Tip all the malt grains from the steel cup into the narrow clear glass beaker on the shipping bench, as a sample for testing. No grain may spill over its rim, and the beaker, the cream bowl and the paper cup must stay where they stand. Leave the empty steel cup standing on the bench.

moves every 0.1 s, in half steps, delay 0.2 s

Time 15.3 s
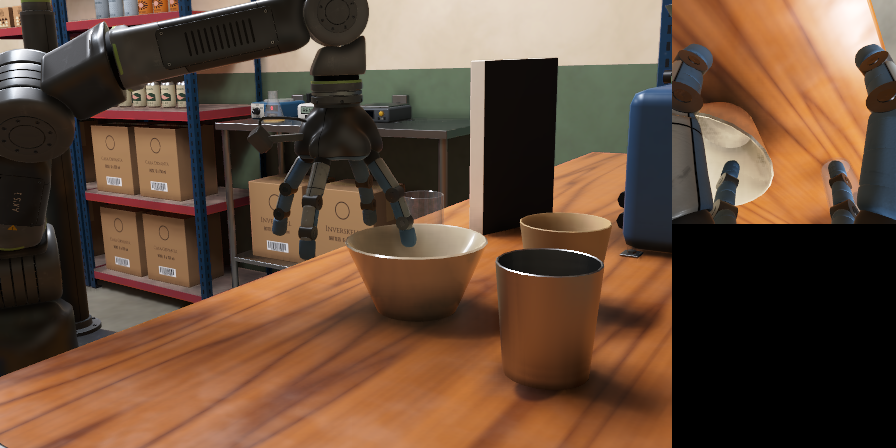C513 R500550460500600500545500589150t500414647i586500647m500586647r414500647e411510459

hold
R500492500t500506500i494500500m500494500r506500500
R500480500t500512500i489500500m500489500r511500500
R501460498499496497500i489500500m500489500r511500500
R502438494497490495500t500509499i490500499m500490499r510500499
R505426491493474487500t500506500i496500500m500496500r504500500
R504428489490452480500t500505500i496500500m500496500r504500500
R505438483484432472500t500498501i493500501m500493501r507500501
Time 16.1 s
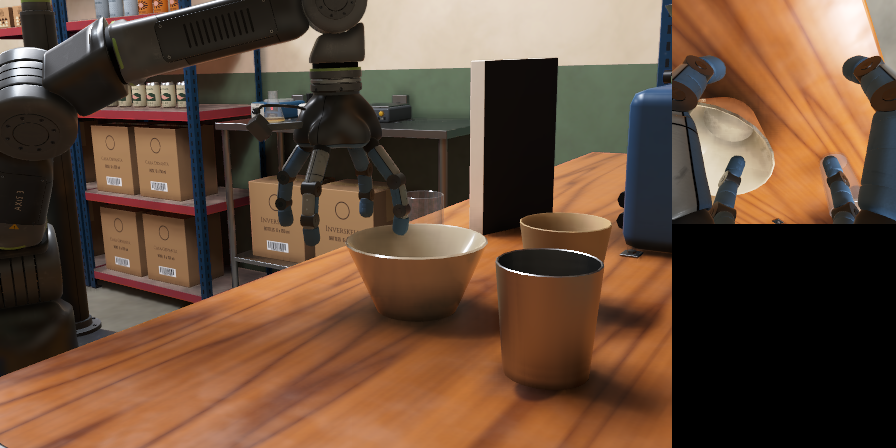C513 R500543460502600499542500591128t500428647i572500647m500572647r428500647e412509461

R506448481477420467500t500511502i473500500m500473500r527500500
R510454476470414468500t500500499i499500500m500499500r501500500
R514458469466412468500t500508500i492500500m500492500r508500500e443498474
R519460460461410471500t500496499i513500499m500513499r487500499e453508469
R522462450458410474500i508500499m500508499r492500499
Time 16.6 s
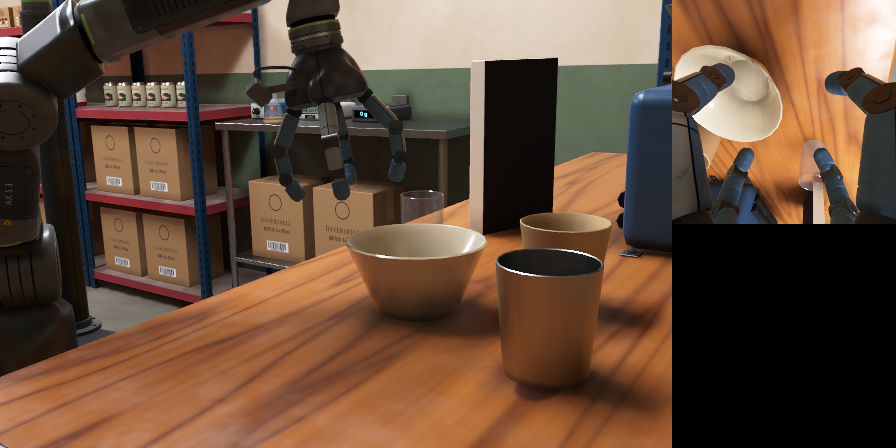C513 R501533457520598493503507600104t500435648i556500648m500556648r444500648e404506460

R527466439453412477500t500497499
R532470431448414479500
R537476422445416483500
R542482415442418486500
R546488408438420489500
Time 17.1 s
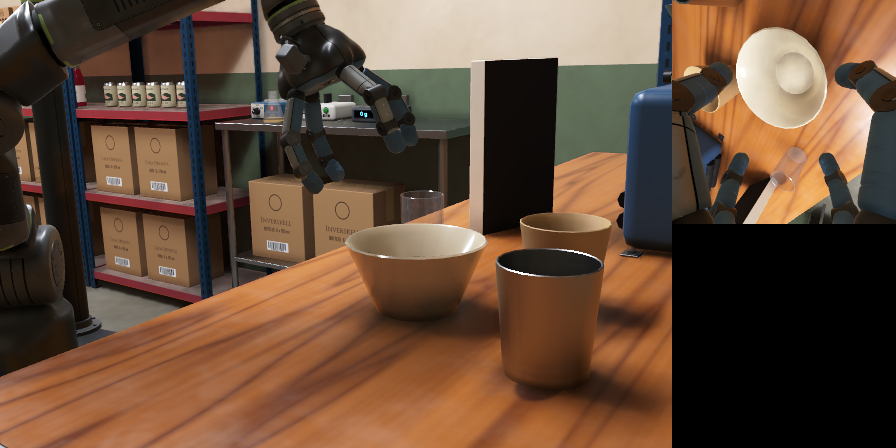C513 R507525445545588484447540575120t500432647i568500647m500568647r432500647e396510452

R550494401435420492500
R553500397434422496500
R555506392434424498500
R555512393432428502500
R551516399436432505500
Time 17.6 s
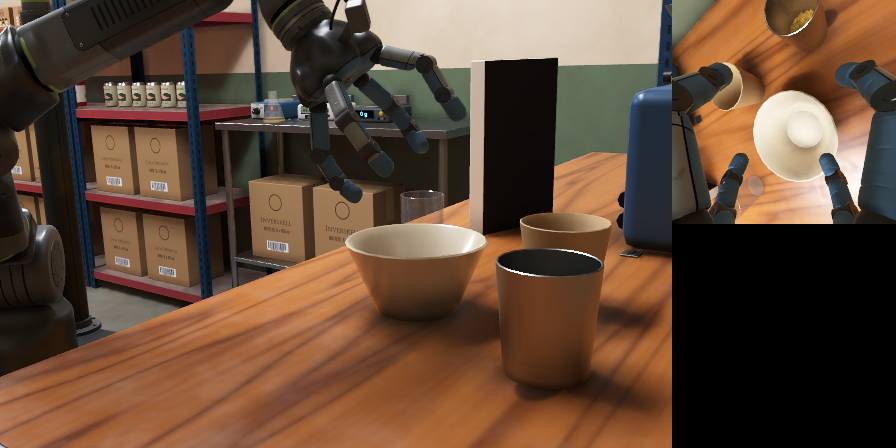C513 R516523429559578479425563523120t500432646i568500647m500568647r432500647e398516447

R545518411441440507500
R537518428451450508500
R528516446462462507500
R520512462474474504500
R512508476482484503500
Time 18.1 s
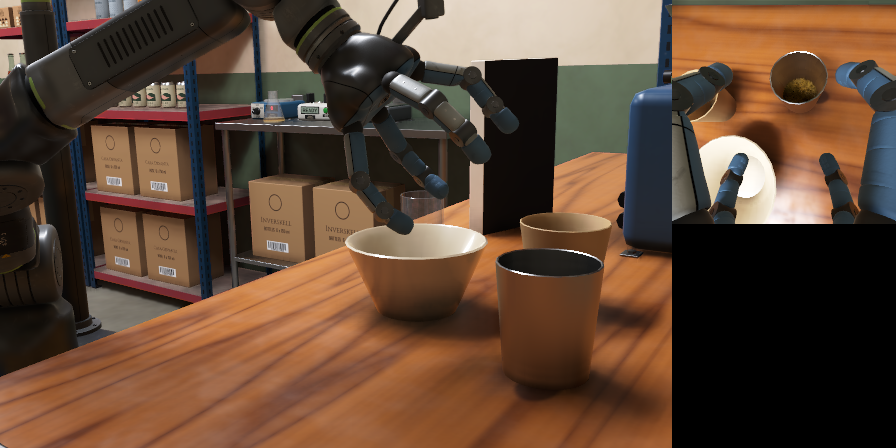C513 R526525410567571477427557464120t500432646i568500647m500568647r432500647e405524443

hold
hold
hold
hold
R501500498
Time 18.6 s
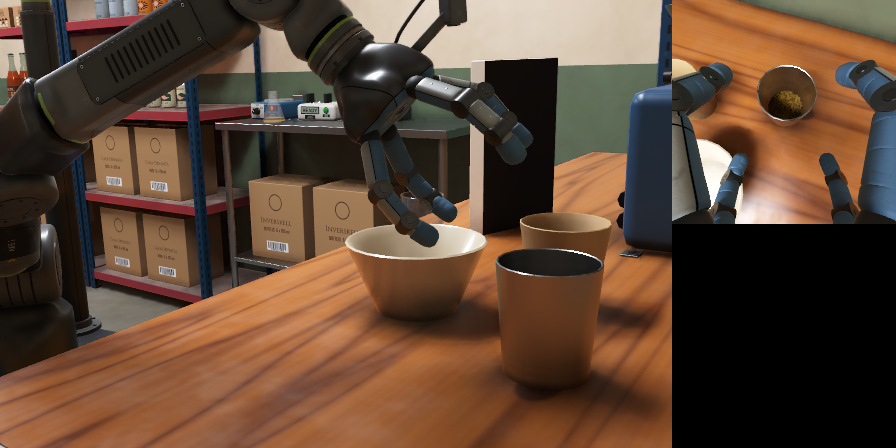C513 R528527405568570477431550448120t500432646i568500647m500568647r432500647e408526442

R508504496
R514510494
R531522489
R546534481
R558550474501500503500
R563566472503500505500
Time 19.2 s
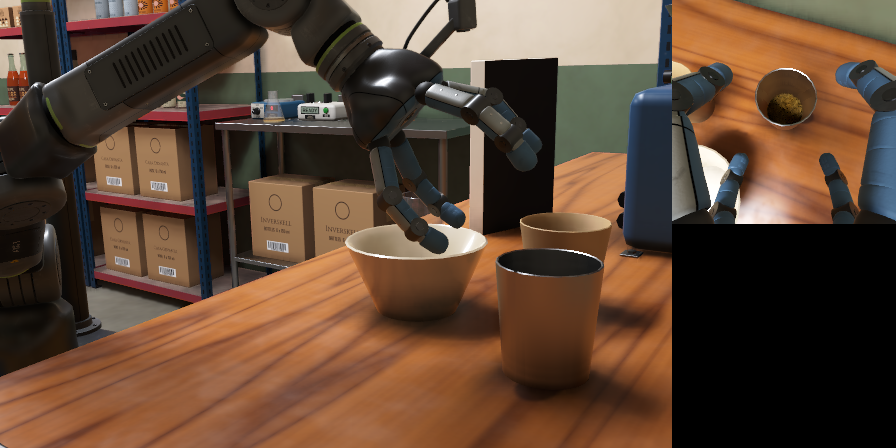C513 R532529403568570477431550448120t500432646i568500647m500568647r432500647e412528443

R553576477
R538578485
R522572490501500503500
R512562495
R505550497
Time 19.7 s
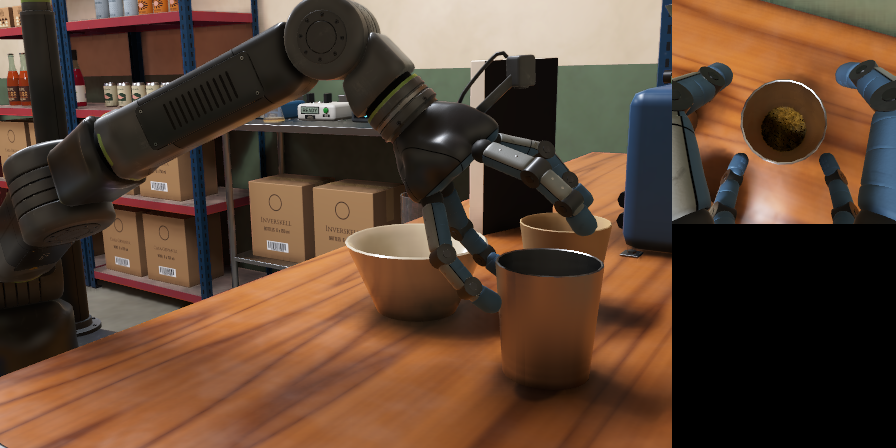C513 R541541399566571478430549449120t500432646i568500647m500568647r432500647e422533446

R501540498
R500530500
R500522500
hold
hold
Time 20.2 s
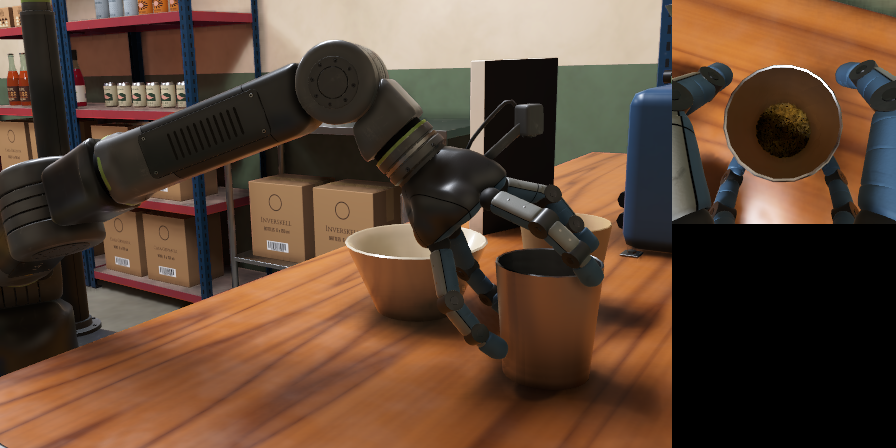C513 R542550399566572478429549449120t500432646i568500647m500568647r432500647e420537442

hold
R500502500
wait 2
R500502500t500505500i498500500m500498500r502500500
R500504500t500507500i496500500m500496500r504500500
R500506500
R502508501t500503500i495500500m500495500r505500500
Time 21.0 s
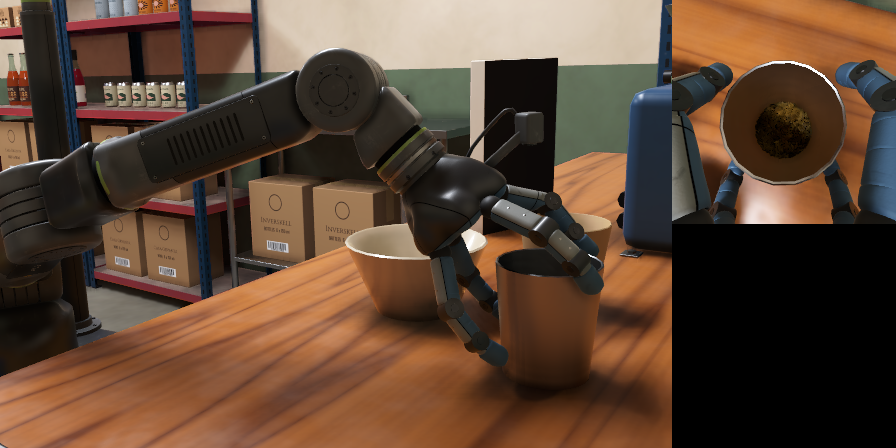C513 R542552399566572478429549449117t500434646i568500647m500568647r432500647e420538441

Rt500496500i495500500m500495500r505500500
Ri495500500m500495500r505500500
Ri495500500m500495500r505500500
Ri495500500m500495500r505500500
Ri495500500m500495500r505500500
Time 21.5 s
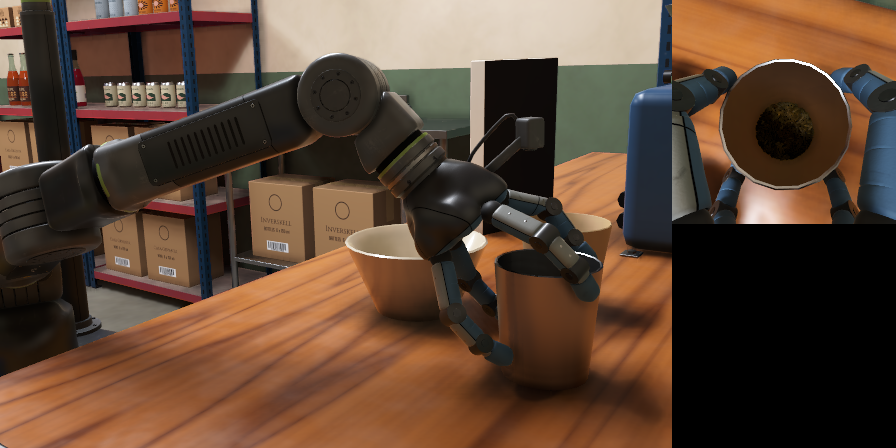C513 R542553399566572478429549449110t500435646i561500647m500561647r439500647e420538441

Ri495500500m500495500r505500500
Ri499500500m500495500r505500500
Ri501500500m500495500r505500500
Rm500495500r505500500
Rm500495500r505500500
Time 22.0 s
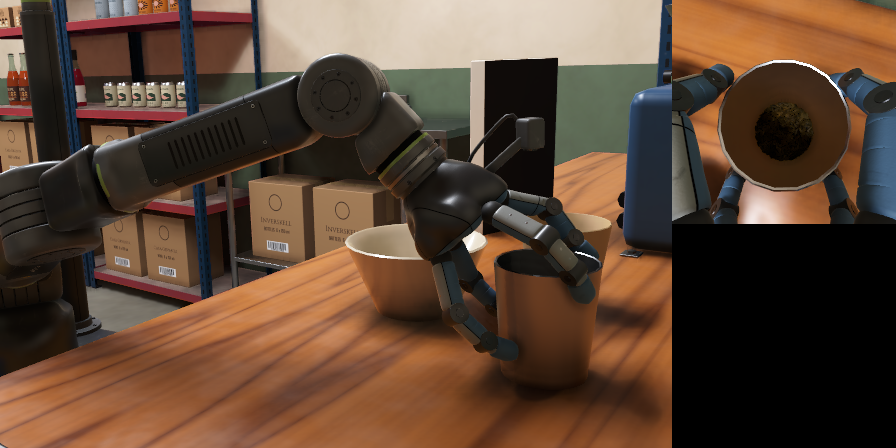C513 R542553399566572478429549449105t500433646i556500647m500555647r445500647e420538441

Rm500495500r505500500
Rt500507500i498500500m500499500r501500500
Rt500510500i493500500m500494499r506500499
Rt500513500i487500499m500489498r511500498
Rt500511500i486500499m500485498r514500498
hold
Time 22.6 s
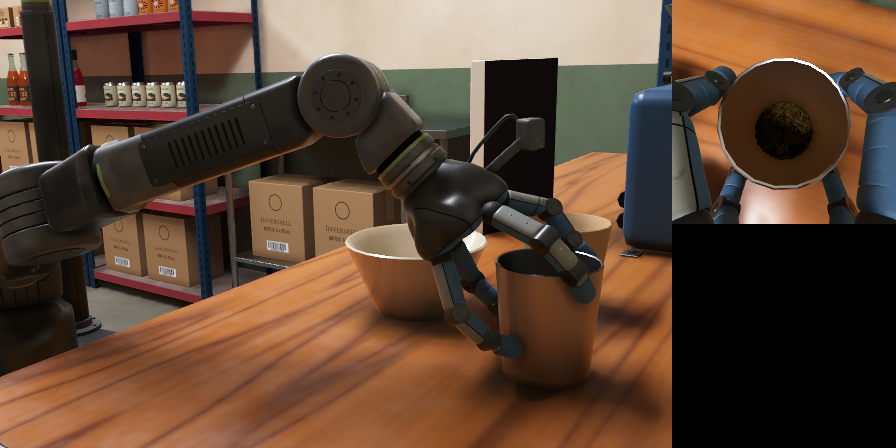C513 R542553399566572478429549449098t500437646i556500647m500551647r450500647e420538441

Ri488499499
Rm499486498r512501498
hold
Ri489499499m499487498r510501498
Rt500504500i495500500m500494499r505500499
Rt500499500i501500500m500501500r500499500
Rr499500500
Rt500498500i502500500m500502500r498500500
Rt500498500i502500500m500502500r498500500
Rt500496500i504500500m500504500r496500500
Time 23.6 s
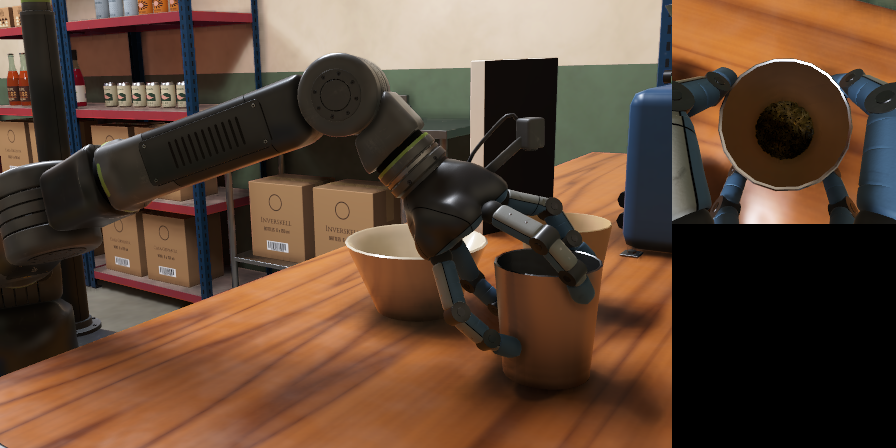C513 R542553399566572478429549449099t500437646i556501646m501552647r450500646e420538441

Rt500491500i511499500m500515500r485500500
Ri511499500m500515500r483500500
Rt500496500
Rt500501501
Rt500504501i501500500
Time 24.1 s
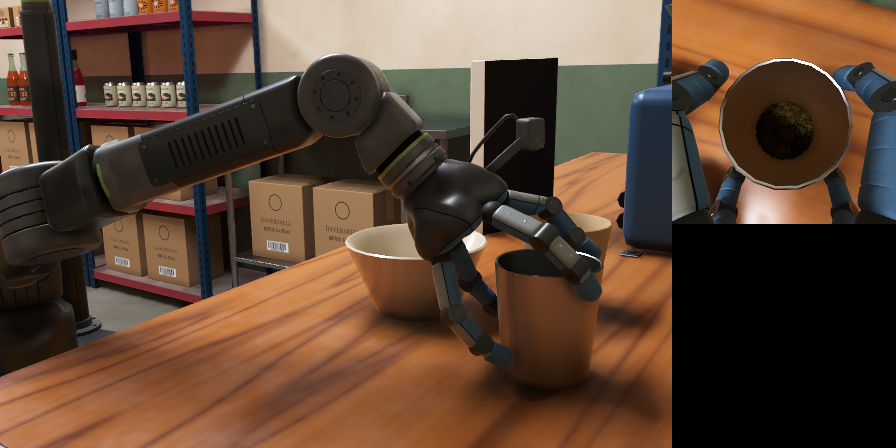C513 R542553399566572478429549449121t500428646i567500647m501565647r436500647e420538441

hold
Rt500502500
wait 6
R500498500501502503500
R502496501
R502492501501504504500
R502492501501504504500
hold
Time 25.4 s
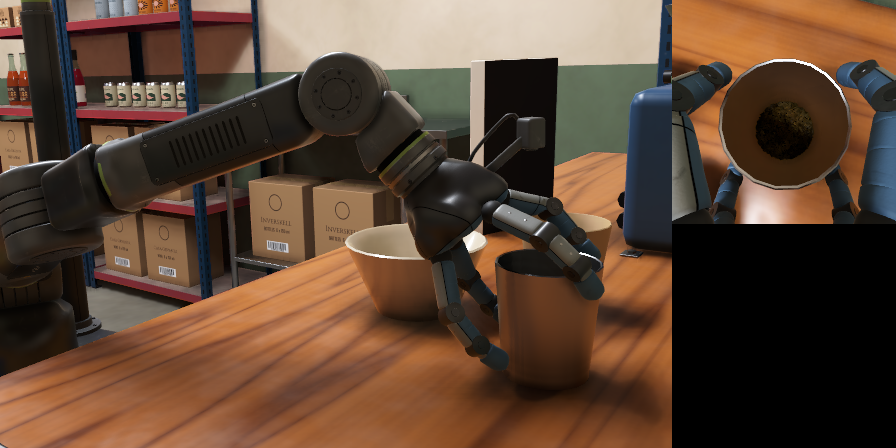C513 R542553399565573478429549450120t500431647i569500647m501568647r432500647e420538442

R501496498501502503500
hold
hold
hold
hold
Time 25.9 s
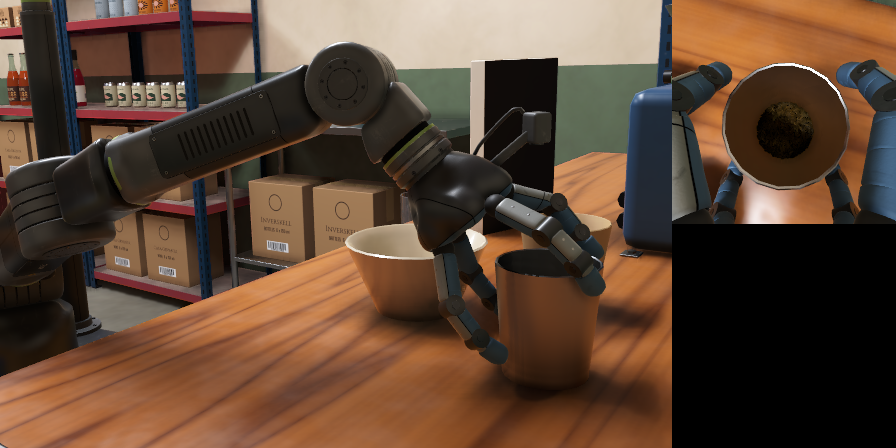C513 R543552399563574477427548451120t500431647i569500647m501568647r432500647e423537444

Rt500504500i496500500m499496500r504500500
Rt500505500i495500500m499495500r505500500
Ri495500500r505500500
Rt500503500i495500500m500495500r505500500
Ri495500500m500495500r505500500
Rt500502500i495500500m500495500r505500500
Rt500503500i495500500m500495500r505500500
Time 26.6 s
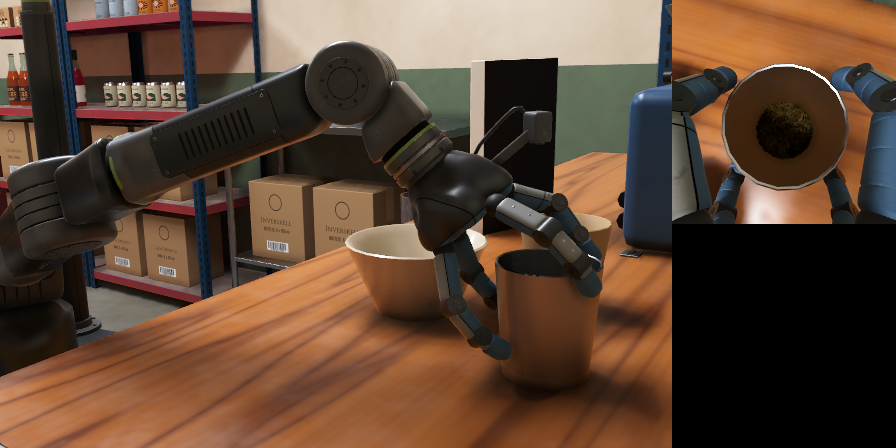C513 R543552399563574477427548451110t500437647i563500646m500562647r438500646e423537444

Rt500503500i495500500m500495500r505500500
Rt500504500i495500500m500495500r505500500
Rt500504500i495500500m500495500r505500500
Rt500504500i495500500m500495500r505500500
Rt500498500i500499500m500495500r505500500
Rm500499500r505500500
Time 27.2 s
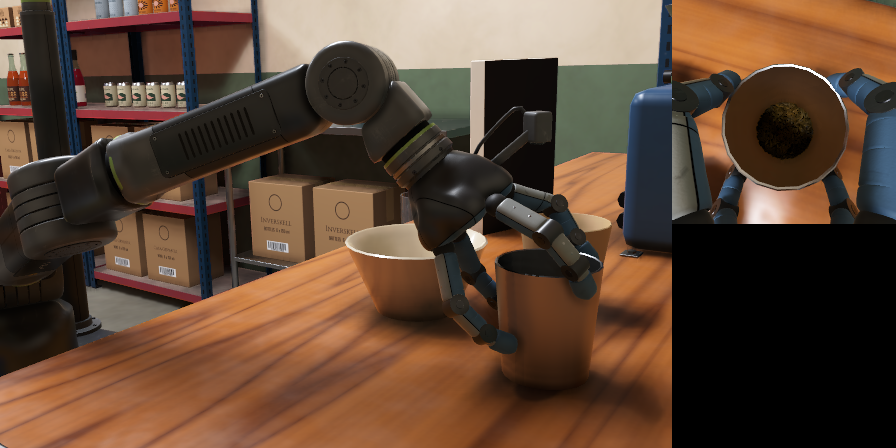C513 R543552399563574477427548451098t500441647i556500646m500555647r446500646e423537444

Rr505500500
Rt500502500i497500500m500498500r502500500
Rt500507500i492500500m500492500r506500500
Rt500510499i486500499m500487498r511500498
Rt500510500i486500499m500487498r513501498
Rt500508500
Rm500488498
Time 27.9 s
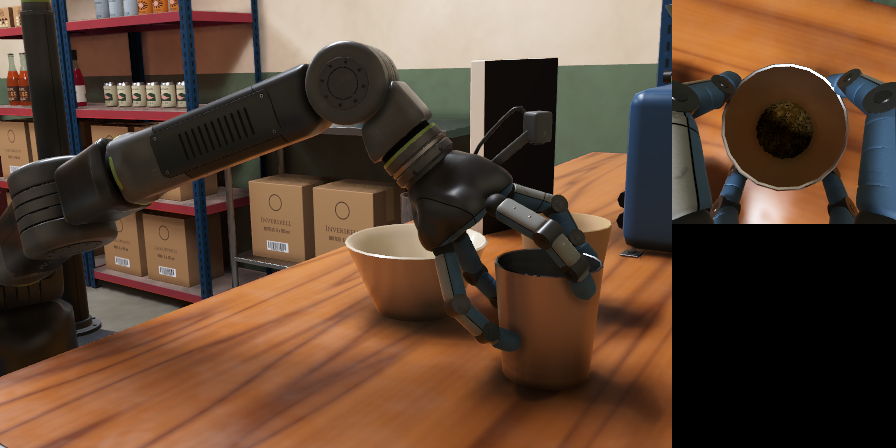C513 R543551399563574477427548451093t500442646i554500646m500551647r451499646e423537444

Rr512500498
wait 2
R499490502t500510499i484500498m499484497r515500497
R499478502498498499500t500517498i474500495m499474494r525501494
R496458507491494501500t500521497i468500493m499469492r531501491
R492440512482488503500m500468491r532500491
R487426521470476507500m500467491r532500491
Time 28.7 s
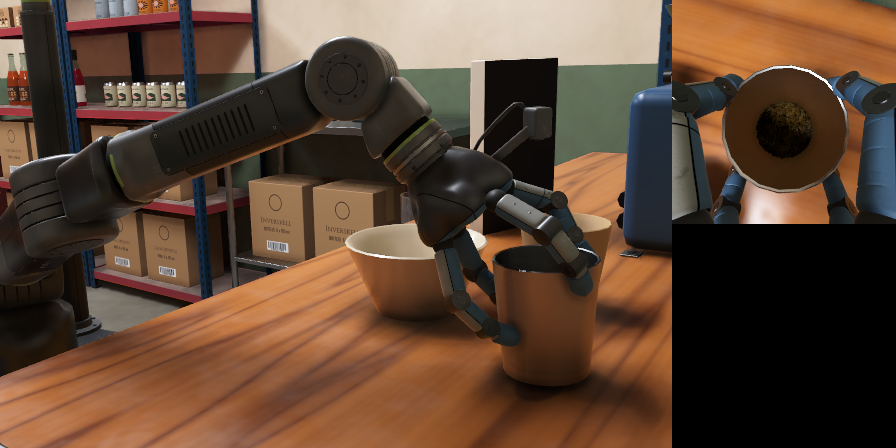C513 R543549399563574477427547450089t500445646i552501646m499551646r452500646e424536445

R482420532461466511500i470498493
R477418547452454518500
R471422558448448526500
R471428571444442531500
R470436576443440534500
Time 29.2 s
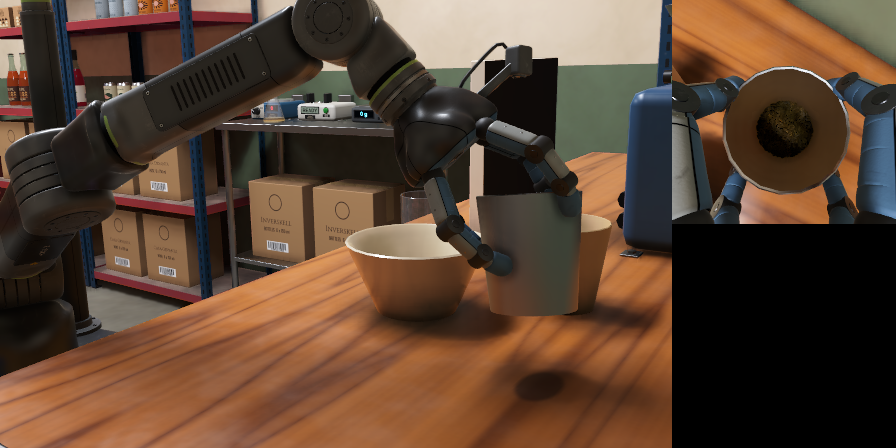C513 R539534405563573473438525425088t500446646i552501646m499550647r452500646e421529448

R472444583444438537500r532501491
R474450588444436537500
R479456594446436538500
R482462597448436538500
R485466602448436538500
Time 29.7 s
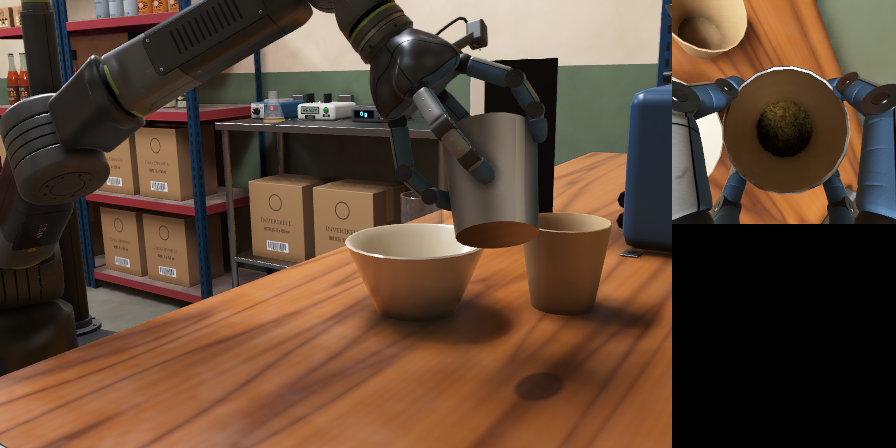C513 R534524421557576469474481405088t500446646i552501646m500550647r452500646e419520453

R486472605450434539500m499467491r532502491
R491476608452434539500
R494480613452434539500e523482541
R499488617454434540500
R502492620454432540500
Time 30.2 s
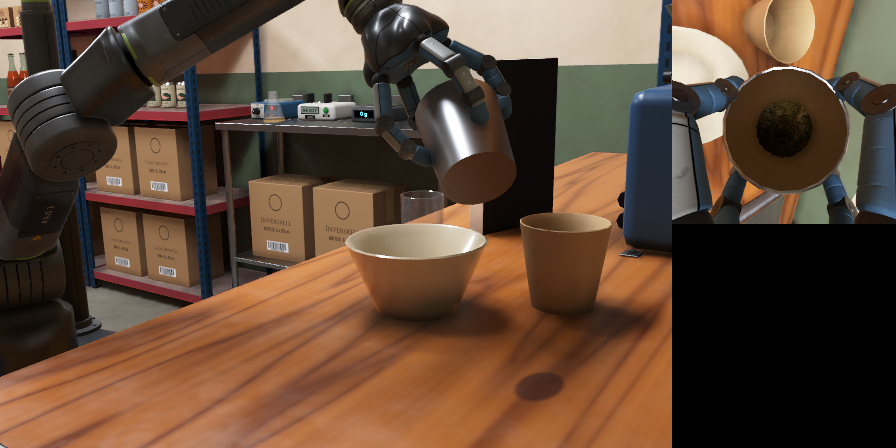C513 R531518442550580467524450417088t500446646i552501646m500550647r452500646e421515461

R507500624453432542500
R511508625455432542500
R516518629456432541500
R519530626460434540500r531503491
R522544616463438539500
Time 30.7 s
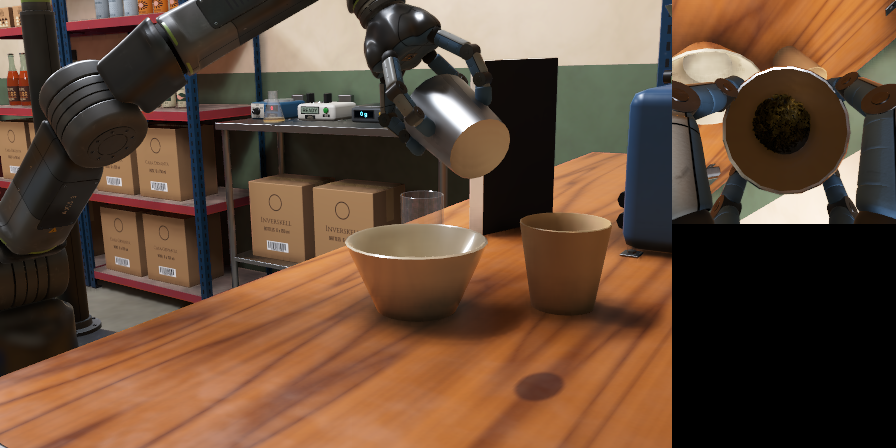C513 R532519466544582463570443456088t500446646i552501646m500550647r452500646e428513471

R523554600468446536500
R522562576474456530500
R517562553481466526500
R511554533488476517500
R507542517492484512500
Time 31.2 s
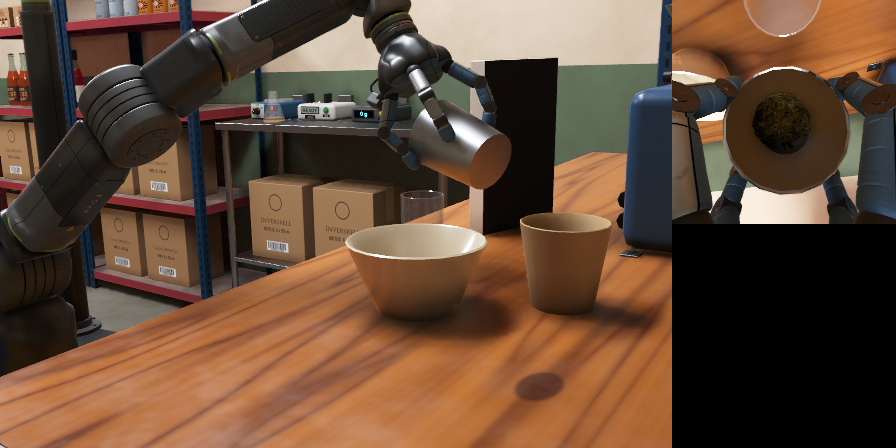C513 R536527483539583460589455494088t500446646i552501646m500550647r452501646e434515479

R504526508i470500493m497467490
hold
hold
Rr532504490
hold
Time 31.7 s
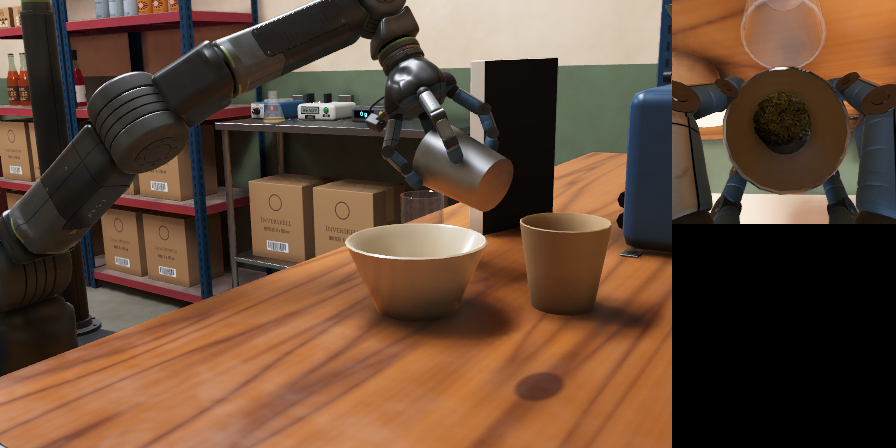C513 R537534486536584460592462504088t500446646i552502646m499550646r452501646e437517479

hold
hold
R497498501499500497500
R497498501495500494500
R495496503490500491500
R492496504486500485500
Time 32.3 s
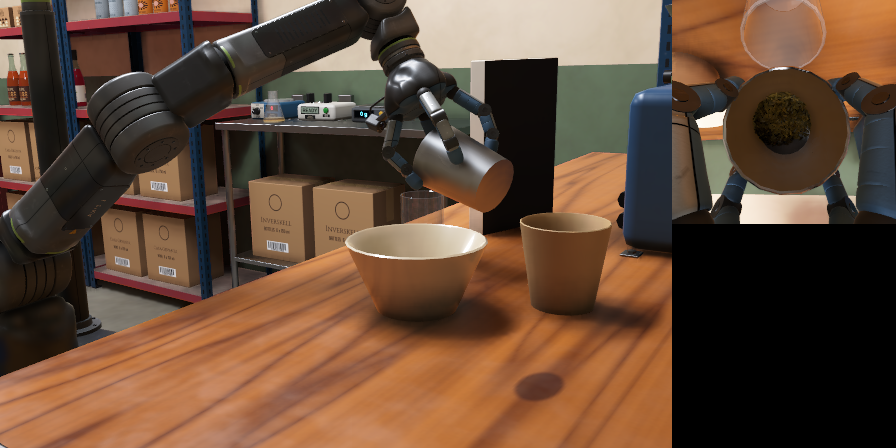C513 R537534486537584460592462504088t500446646i552502646m499551646r452501646e437517479

R492496504484500484500
R492496506483500482500
R494498505484500484500
R492498506484500484500
R494500505485500487500e483492488
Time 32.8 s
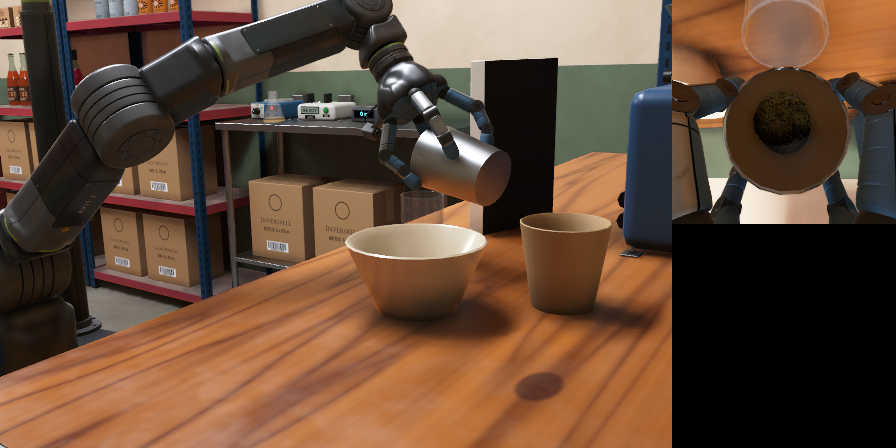C513 R537534486543577453589454507088t500446646i552502646m499551646r452501646e432514476

R494500505487500488500
R496500505488500490500
R496500505488500490500
R496500505488500490500t499517499m498466490r533505490
R497500503490500491500
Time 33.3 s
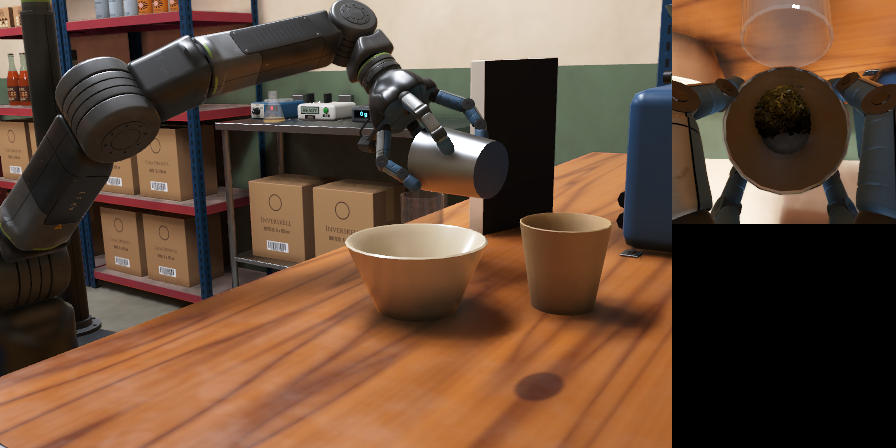C513 R536533487550567446584447512088t500446646i552502646m499551646r452501646e429512474

R497500503490500491500
R497500503490500491500
R496500505492500493500
R497500503492500493500
R497500503492500493500
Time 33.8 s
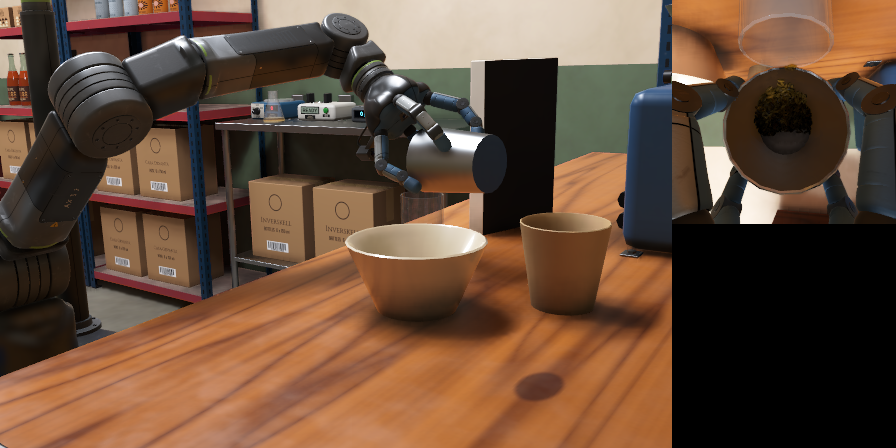C513 R535533488554560441580443516088t500446646i552502646m500551646r452501646e426511474

R497500503492500493500i471499494
R497500503494500494500
R497500503494500494500
R497500503494500494500
R497500503494500494500
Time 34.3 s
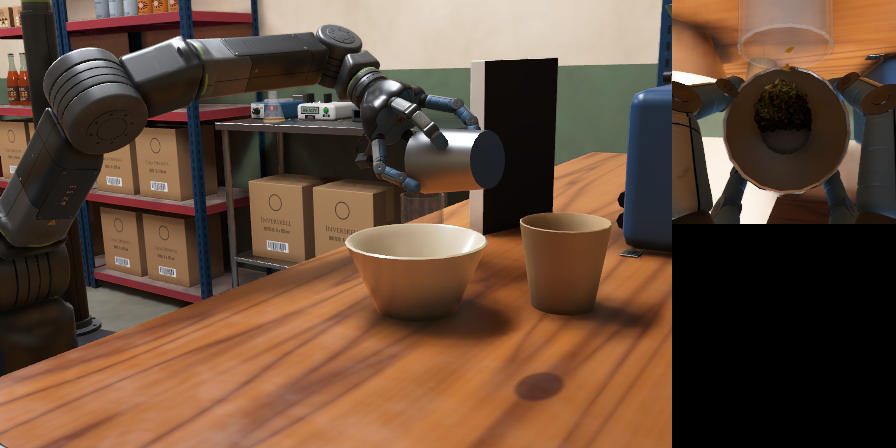C513 R535533489557555439578441519088t500446646i552502646m500551646r452501646e425510474

R497500503495500494500
R497498503495500494500
R497500503495500494500
R497500503493500496500
R497500503493500496500
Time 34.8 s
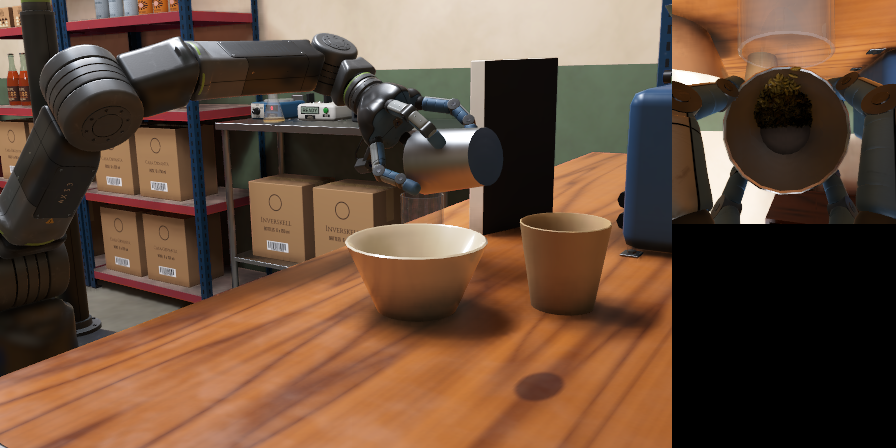C513 R534533489559551437576438521088t500446646i552502646m500551646r452501646e424509474

R497500503493500496500
R497500503494500494500
R497498503494500494500
hold
R497498503495500494500
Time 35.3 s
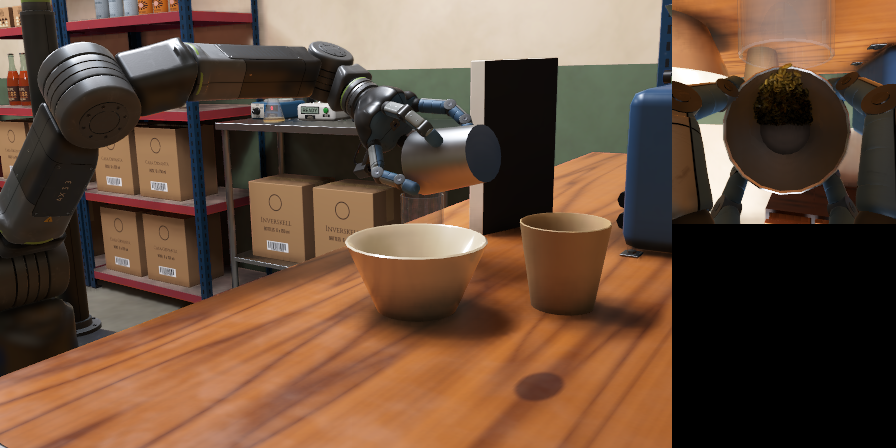C513 R534533490560545435573437524088t500446646i552501646m500551646r452501646e423508475

R497500501495500494500t499516498i472500494m497465489r534505489
R497500503494500494500
R497500503493500496500
R497500503493500496500
R497500503494500494500
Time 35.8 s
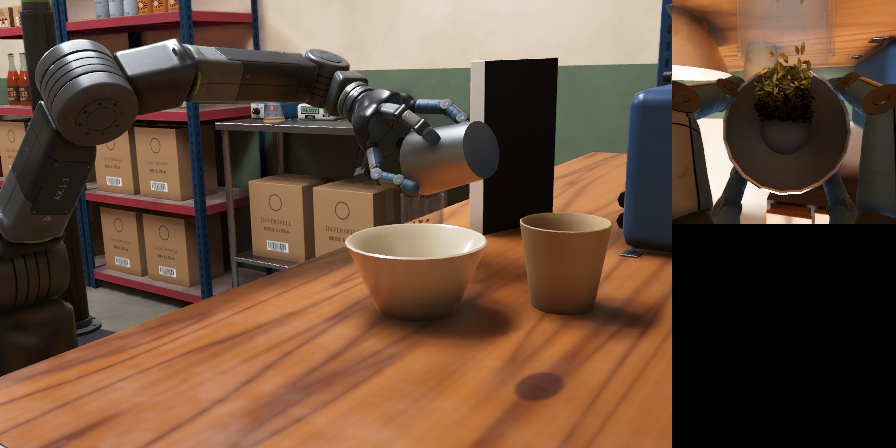C513 R533533490562541433571435526088t500446646i552502646m500551646r452501646e423507475

R499500504494500494500
R499500504
R497500503495500494500
R497498503495500494500
R497498503494500494500
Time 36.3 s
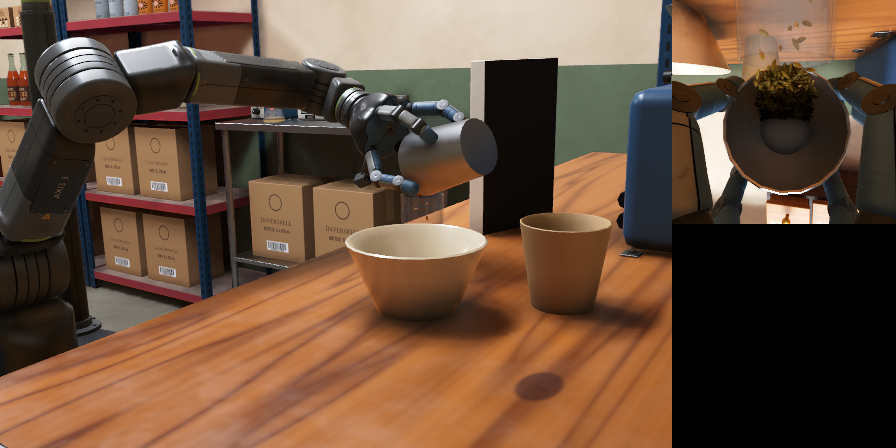C513 R533533491563536432569434529088t500446646i552502646m500551646r452501646e422506476

R497500501493500496500
R497500503493500496500
R497500503494500494500
R497498503494500494500e501502498
R497500503495500494500t500523496i466498491m500465490r533499490
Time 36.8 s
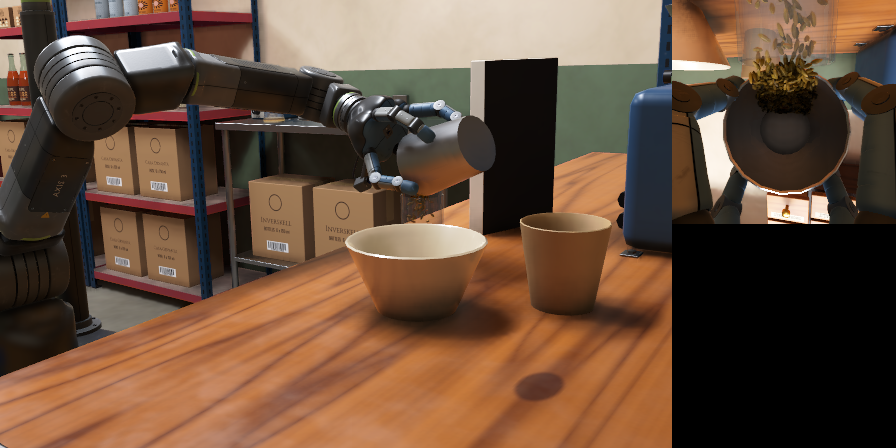C513 R532533491564531430567433532088t500446646i552502646m500551646r452501646e422506477

R497500503495500494500
R497500503494500494500
R497500503494500494500
R497500503492500493500
R497500503492500493500
